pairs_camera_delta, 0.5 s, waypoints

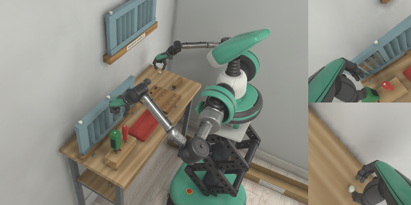R 40 -245 2119, -6 73 68, -96 -22 16, 28, tips 15 25 124, 24 68 125, 6 69 125, -9 40 66, -21 39 59. L -154 50 1373, -5 73 68, 86 37 -34, 24, tips 16 -27 124, 24 -66 126, 7 -66 125, -10 -40 66, -22 -39 60. Base. Camera 1291, 6 -73 -68

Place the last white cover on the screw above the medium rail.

R: position x=+0 y=+23 z=+19 grip=+1 thumb thumb_x=+0 thumb_y=+0 thumb_z=+0 index index_x=+0 index_y=+0 index_z=+0 middle middle_x=+0 middle_y=+0 middle_z=+0 ring ring_x=+0 ring_y=+0 ring_z=+0 little little_x=+0 little_y=+0 little_z=+0 | L: position x=+0 y=+0 z=+0 grip=+1 thumb thumb_x=+0 thumb_y=+0 thumb_z=+0 ring ring_x=+0 ring_y=+0 ring_z=+0 little little_x=+0 little_y=+0 little_z=+0 | base forward=+0 left=+0 turn_left=+0.0
